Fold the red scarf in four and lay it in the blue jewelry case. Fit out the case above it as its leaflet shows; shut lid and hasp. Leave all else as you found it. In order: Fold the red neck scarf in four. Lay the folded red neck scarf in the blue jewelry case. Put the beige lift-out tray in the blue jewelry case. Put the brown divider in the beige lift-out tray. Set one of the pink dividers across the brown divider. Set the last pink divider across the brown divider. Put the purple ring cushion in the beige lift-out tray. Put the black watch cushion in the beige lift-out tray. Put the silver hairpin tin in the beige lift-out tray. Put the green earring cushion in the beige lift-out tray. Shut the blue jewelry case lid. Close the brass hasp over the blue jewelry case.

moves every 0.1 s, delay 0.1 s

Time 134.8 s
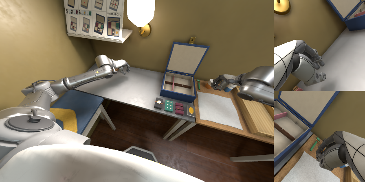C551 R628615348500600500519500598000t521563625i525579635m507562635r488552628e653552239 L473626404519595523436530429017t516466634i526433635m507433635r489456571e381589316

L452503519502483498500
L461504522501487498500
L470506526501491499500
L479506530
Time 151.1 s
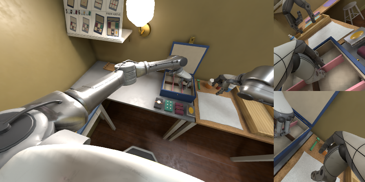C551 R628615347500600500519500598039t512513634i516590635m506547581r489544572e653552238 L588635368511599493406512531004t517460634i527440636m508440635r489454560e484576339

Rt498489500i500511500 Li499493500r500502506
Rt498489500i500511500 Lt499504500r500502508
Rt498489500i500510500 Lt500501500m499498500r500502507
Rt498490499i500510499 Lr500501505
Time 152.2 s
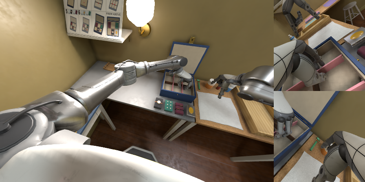C551 R628615347500600500519500598073t509490633i516611635m506547580r489544572e653552238 L588635368511599493406512531017t516466634i526433636m507433635r489457571e484576339

R498499499 L497481499500499500500
R496499498 L493474500500498500500
R492500496 L483474502500494500500
R487500493500501500500 L472479504500489500500
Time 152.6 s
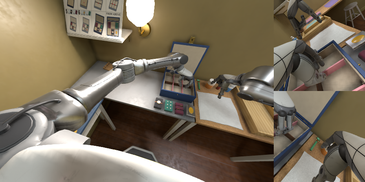C551 R627615347500600500519500598073t509490633i516611635m506547580r489544572e652552238 L587628368511599494405512530017t516466634i526433636m507433635r489457571e481573342

R482501491 L460487506500484500500
R479501489500502500500 L454493506500482500500e442500513
R478502488 L451497506500481500500
R479502488500501500500 L451497506499480500500
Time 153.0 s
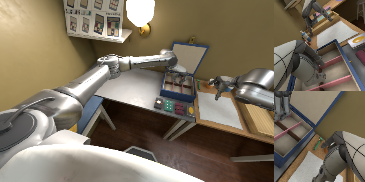C551 R621616344500600500521500598073t509490633i516611635m506547580r489544572e653553238 L573622371511599497401512510017t516466634i526433636m507433635r489457571e460572348

R479503488500501500500 L451497507499480501500
R478502489500502500500 L451497507500480501500
R478502489e499505505 L451498508500480501500
R478502489500501500500e499504505 L450498508500480501500
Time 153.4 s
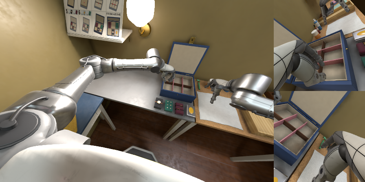C551 R613617339500600501523499597073t509490633i516611635m506547580r489544572e653556237 L553621374511599500402511482017t516466634i526433636m507433635r489457571e437575348

R478502488500501500500 L450498508500480501500
R478502488 L451497507500480500500
R478502488500501500500 L451498508500480501500
R478502489500502500500 L451497508500479501500
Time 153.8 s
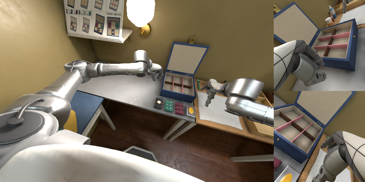C551 R604619335500600501525499597073t509490633i516611635m506547580r489544572e653558239 L533620377511599503412511455017t516466634i526433636m507433635r489457571e419579344

R478502489 L451498508500479501500
R479502489 L451498508500480501500
R479502488500501500500 L452497509500480501500
R478503488500502500500 L452497509500480502500e473497487
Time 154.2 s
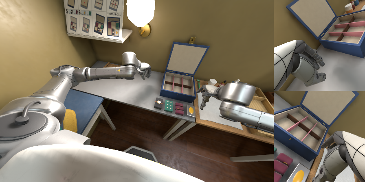C551 R596620330500600501527499596073t509490633i516611635m506547580r489544572e652562241 L514619381509599506429511431017t516466634i526433636m507433635r489457571e405581337

R479503488 L452498509500480502500e475494488
R479504490500501500500 L453498508500481501500
R480510493500501499500 L461498506500483501500
R480517497 L471498505500487501500
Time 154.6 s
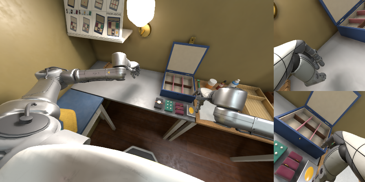C551 R588621326500600502529498596073t509490633i516611635m506547580r489544572e650567245 L494618385506599509451511414017t516466634i526433636m507433635r489457571e393579331

R483524502500501500500e489524516 L483499503500493501500
R485529506500502500500 L492499501500497501500
R489524506 L498500500
R493516504
